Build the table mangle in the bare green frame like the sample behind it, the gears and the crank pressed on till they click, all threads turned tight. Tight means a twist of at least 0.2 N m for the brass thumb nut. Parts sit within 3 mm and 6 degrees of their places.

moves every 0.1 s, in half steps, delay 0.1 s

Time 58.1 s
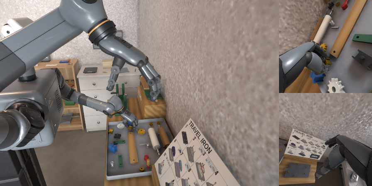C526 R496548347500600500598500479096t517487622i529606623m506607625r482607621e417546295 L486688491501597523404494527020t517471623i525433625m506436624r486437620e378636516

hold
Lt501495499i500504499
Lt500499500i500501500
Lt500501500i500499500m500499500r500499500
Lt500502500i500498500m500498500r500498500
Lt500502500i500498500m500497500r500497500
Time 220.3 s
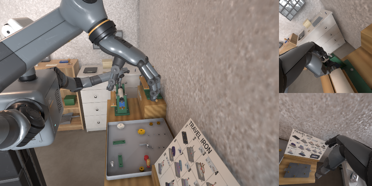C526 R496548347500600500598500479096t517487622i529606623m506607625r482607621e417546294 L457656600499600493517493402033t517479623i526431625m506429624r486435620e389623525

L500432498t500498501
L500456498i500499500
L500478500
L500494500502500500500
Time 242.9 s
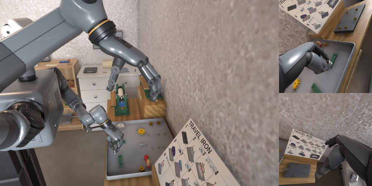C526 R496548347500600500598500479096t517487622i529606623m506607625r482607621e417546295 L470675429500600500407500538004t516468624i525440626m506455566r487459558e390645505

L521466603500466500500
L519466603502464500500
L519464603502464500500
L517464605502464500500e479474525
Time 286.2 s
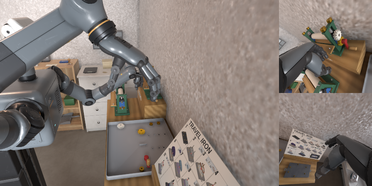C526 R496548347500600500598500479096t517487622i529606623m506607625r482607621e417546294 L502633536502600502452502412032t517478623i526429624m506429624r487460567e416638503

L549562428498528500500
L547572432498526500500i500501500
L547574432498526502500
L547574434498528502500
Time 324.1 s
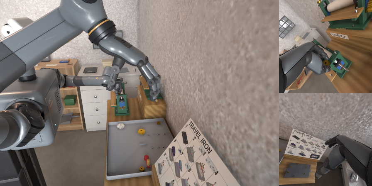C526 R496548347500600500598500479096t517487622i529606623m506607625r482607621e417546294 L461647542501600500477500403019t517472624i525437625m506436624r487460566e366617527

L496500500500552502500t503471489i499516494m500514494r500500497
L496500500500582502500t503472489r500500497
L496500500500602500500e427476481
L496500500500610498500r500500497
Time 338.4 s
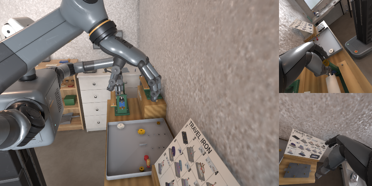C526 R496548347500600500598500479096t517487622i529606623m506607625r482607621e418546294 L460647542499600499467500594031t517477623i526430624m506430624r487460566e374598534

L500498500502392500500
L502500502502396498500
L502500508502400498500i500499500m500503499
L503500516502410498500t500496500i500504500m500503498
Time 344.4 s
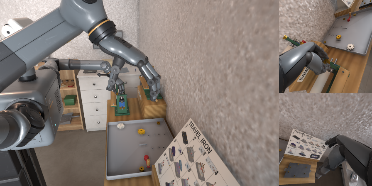C526 R496548347500600500598500479096t517487622i529606623m506607625r482607621e417546295 L460647542499600500409500542015t518467623i525436624m506437623r486457556e355590530

hold
hold
hold
L502498498500514500500
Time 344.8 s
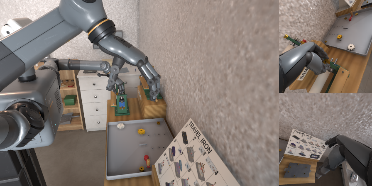C526 R496548347500600500598500479096t517487622i529606623m506607625r482607621e417546295 L460647542499600500408500538015t517467622i525436624m506437623r486457556e354590530

L502498498500524500500t501464481m500515493
L502498498500530500500
L502498498500530500500
L500498498500530500500
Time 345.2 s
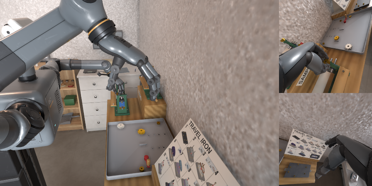C526 R496548347500600500598500479096t517487622i529606623m506607625r482607621e417546295 L460647542500600500413500550015t517467622i525436624m506437623r486457556e357591531

L500498498500530500500
L500500498500490500500
hold
hold
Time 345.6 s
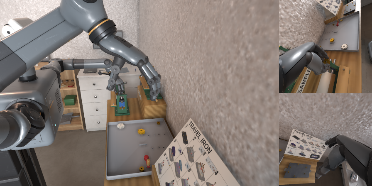C526 R496548347500600500598500479096t517487622i529606623m506607625r482607621e417546295 L460647542499600499419500558015t517467622i525436624m506437623r486457556e359591532

hold
hold
L502498498500514500500
L502498498500526500500
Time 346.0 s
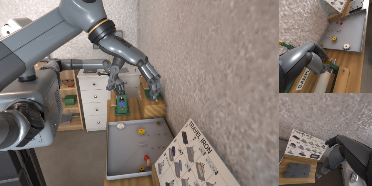C526 R496548347500600500598500479096t517487622i529606623m506607625r482607621e417546295 L460647542500600499416500555015t515467622i525436624m506436623r486457556e358591531

L502500498500532500500
L500500498500496500500i498522491
L500500498
hold
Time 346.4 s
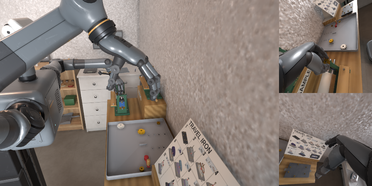C526 R496548347500600500598500479096t517487622i529606623m506607625r482607621e417546295 L460647542500600499422501563015t516467622i525435624m506437623r486457556e360592532

hold
hold
L502500500500512500500
L502500500500524500500
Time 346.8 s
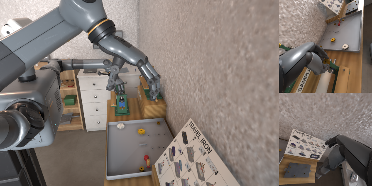C526 R496548347500600500598500479096t517487622i529606623m506607625r482607621e417546295 L460647542500600499420501560015t515467622i525436624m506437623r486457556e359592532

L502500498500530500500
L502500500500498500500
hold
hold
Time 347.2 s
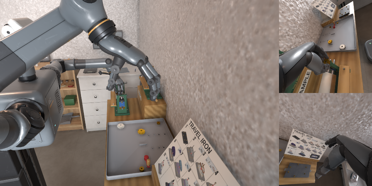C526 R496548347500600500598500479096t517487622i529606623m506607625r482607621e417546295 L460647542500600499426501567015t517467622i525435624m506437623r486457556e362592532

hold
hold
L502500500500514500500
L502500500500526500500
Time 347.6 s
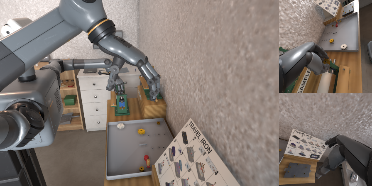C526 R496548347500600500598500479096t517487622i529606623m506607625r482607621e417546295 L460647542500600499424501564015t516467622i525435624m506437623r486457556e361592532

L502500500500530500500
L502500500500498500500
hold
hold
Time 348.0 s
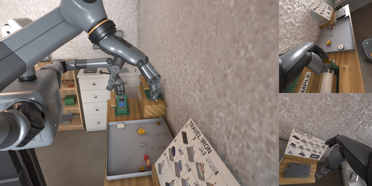C526 R496548347500600500598500479096t517487622i529606623m506607625r482607621e417546295 L461647542500600498430501572015t518467622i525435624m506438623r486457556e363593533

hold
hold
L502500500500500500500
hold
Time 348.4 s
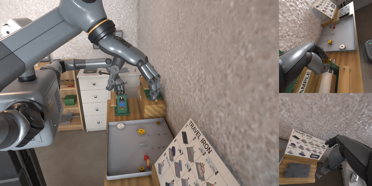C526 R496548347500600500598500479096t517487622i529606623m506607625r482607621e417546295 L460647542500600498428501570015t517467622i525435624m506437623r486457556e363593532

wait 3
Lt500481493i499512496m500507497
L502500500500504500500t500501500i500501500m500501500
Li500499500m500499500
Lt499501500i500499500m500498500
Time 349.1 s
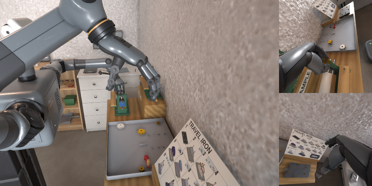C526 R496548347500600500598500479096t517487622i529606623m506607625r482607621e417546295 L461647542501600498428502570016t517468623i525434624m506437624r486457556e363593533

Lt499500500i500498500m500497500
Lt499501499i500498500m500497500
Lt499507500i501494500m500493501r500501504
Lt499508500m500493501r500501505
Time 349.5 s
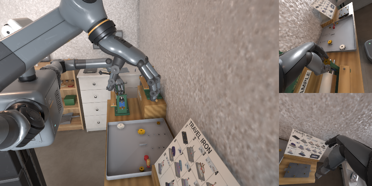C526 R496548347500600500598500479096t517487622i529606623m506607625r482607621e417546295 L461647542500600498429501570022t517471623i525432625m506434624r486457556e363593533

Lt500506501i500498500m500496501r500501505
Lt500502501i500502500m500500501r500501505
Lm500501500r500501505
Lr500501504
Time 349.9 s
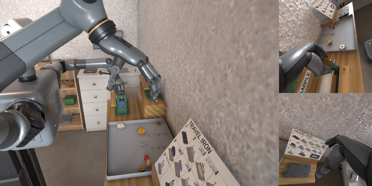C526 R496548347500600500598500479096t517487622i529606623m506607625r482607621e417546295 L461647542500600498429501570033t516478623i526428625m506428625r487459562e363593533

hold
hold
L500486500r500500501
L500470498
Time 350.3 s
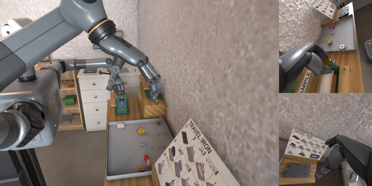C526 R496548347500600500598500479096t517487622i529606623m506607625r482607621e417546295 L461647542500600498429501570032t516478624i526430625m506429625r487460566e363593533

L500458496
L504458490500498500500
L517474469500496500500
L530494445500494500500e504484502
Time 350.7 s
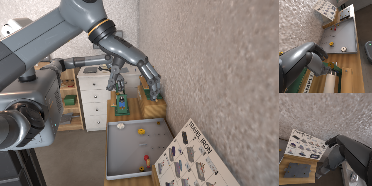C526 R496548347500600500598500479096t517487622i529606623m506607625r482607621e417546295 L462638541501600499428501570032t516478624i526430625m506429625r487459567e363591533

L541514424500492500500e512476505
L548526412500490500500
L552530406500488500500
L552528406500488500500
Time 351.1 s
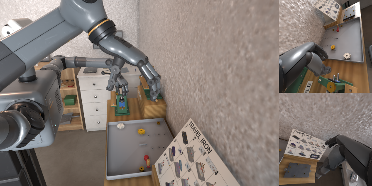C526 R496548347500600500598500479096t517487622i529606623m506607625r482607621e417546295 L471642524500600499424501565032t516478624i526430625m506429625r487459567e366587533

L552530408500488500500
L552530408500488498500
L552530406500488498500
L552530404500488498500
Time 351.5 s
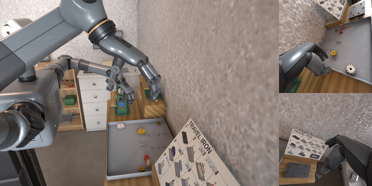C526 R496548347500600500598500479096t517487622i529606623m506607625r482607621e417546295 L482648505499600500418499558032t516478624i526430625m506429625r487459567e375587535

L554530404500488498500
L554530404500488498500
L554530404500490498500
L552530404500490498500
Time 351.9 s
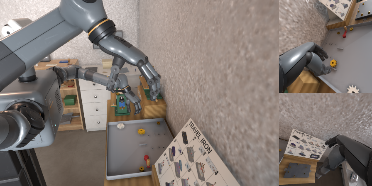C526 R496548347500600500598500479096t517487622i529606623m506607625r482607621e417546295 L493655485499600500414499550032t516478624i526430625m506429625r487459567e389603534

L552530404500488498500
L552530404500488498500
L552530406500488498500
L552530406500488498500
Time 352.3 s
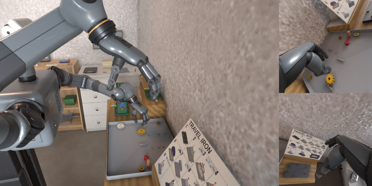C526 R496548347500600499598500479096t517487622i529606623m506607625r482607621e417546295 L504661464499600500410500543032t516478624i526430625m506429625r487459567e405618525

L552530406500490498500
L550532406500490500500
L550532406500488500500
L552530406500488498500
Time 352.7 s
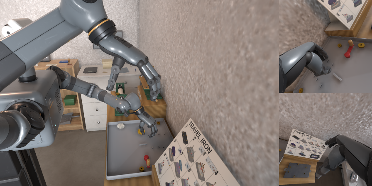C526 R496548347500600499598500479096t517487622i529606623m506607625r482607621e417546295 L515668444499600500406499535032t516478624i526430625m506429625r487459567e421628511

L552530406500488498500
L550532408500490500500
L544534418500490500500
L537538434500492498500e535500430
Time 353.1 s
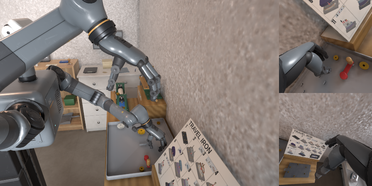C526 R496548347500600499598500479096t517487622i529606623m506607625r482607621e417546295 L526674424499600500404499528032t516478624i526430625m506429625r487459567e433632493

L524538459500494498500
L511532484
L502520498
hold
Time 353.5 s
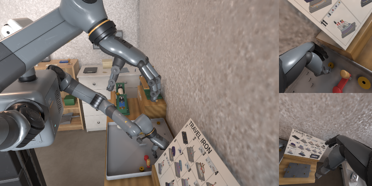C526 R496548347500600500598500479096t517487622i529606623m506607625r482607621e417546295 L531682417499600500403499524032t516478624i526430625m506429625r487459567e438632482

L498502502
hold
hold
hold
